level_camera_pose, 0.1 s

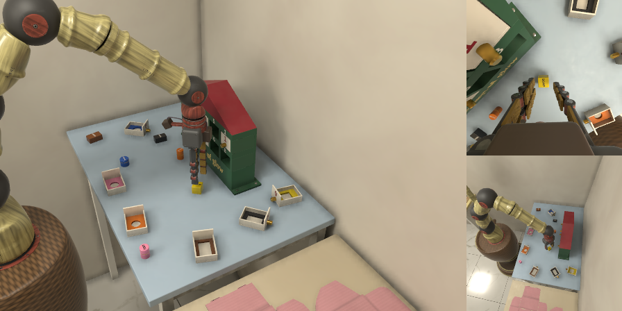R -100 806 1024, 1 100 0, -18 0 -98, 42. Base. Camera 881, 1 59 81, 100 -1 0
R475702506501600500482500402042 B500500500

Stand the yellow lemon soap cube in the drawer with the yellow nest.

hold
